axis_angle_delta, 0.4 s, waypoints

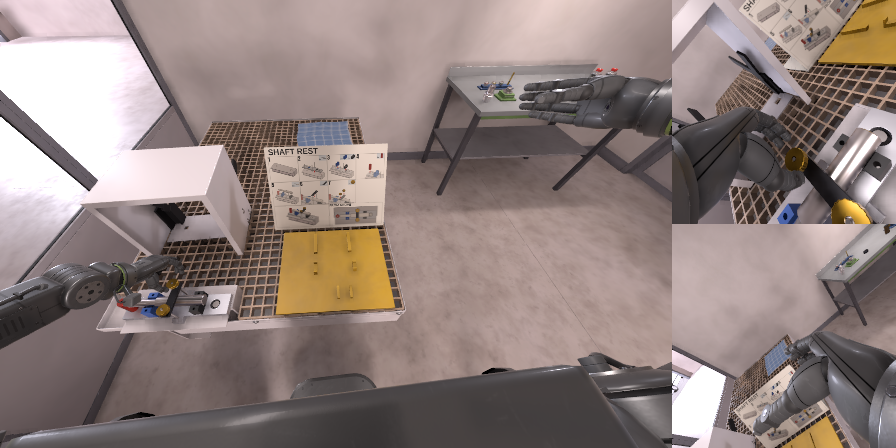R 457 -345 1455, 48 85 -21, 82 -52 -24, 81, tips 13 -10 103, 18 89 104, 3 90 105, -11 90 102, -24 88 86. L 426 406 1031, 0 0 -100, -95 32 0, 40, tips 13 -12 105, 20 -65 105, 5 -65 105, -9 -34 55, -18 -33 48. Base. Camera 127 -8 1599, 61 -6 -79, -10 -99 0

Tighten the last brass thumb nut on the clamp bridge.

right position: 0.0 0.1 0.0
left position: 2.6 -0.3 0.0; rotation: -0.22 -0.96 -0.17 0.1; gripper: 2.9; thumb: 0.0 -0.4 0.0; index: 0.0 0.0 0.0; middle: 0.0 0.0 0.0; ring: 0.0 0.1 0.1; little: 0.1 0.0 0.2
base: 0.0 0.0 0.0
